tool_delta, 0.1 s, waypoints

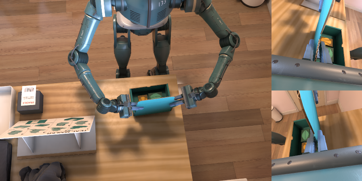R 54 1396 449, 85 50 16, 17 2 -99, 7. L 216 1401 474, -86 50 -14, -17 -2 98, 16. Base. Camera 2323, 2 93 36, 100 -2 0

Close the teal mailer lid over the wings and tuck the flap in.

R499500499499501500493 L499500498500500500509 B500501500
